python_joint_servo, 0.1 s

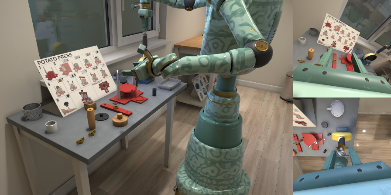R joints 78 2 -62 57 109 -130 -99, 551 -32 1111, 0 0 -100, 25 -97 0, 40. L joints -46 24 47 111 -73 49 -76, 279 498 1039, 94 -21 -26, -14 -95 28, 60. Torso joints 453. Base. Camera -235 1191 1312, 48 -77 -42, -84 -54 1
right.servo_j([1.357, 0.037, -1.087, 1.003, 1.901, -2.262, -1.731])
right.gripper.move(0.040)
left.servo_j([-0.804, 0.418, 0.816, 1.938, -1.270, 0.851, -1.333])
left.gripper.move(0.060)
torso.move(0.453)
base.move(0.000, 0.000, 0.000)

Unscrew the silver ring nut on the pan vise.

right.servo_j([1.386, 0.049, -1.145, 0.999, 1.938, -2.217, -1.274])
left.servo_j([-0.763, 0.539, 0.744, 1.932, -1.269, 0.914, -1.309])
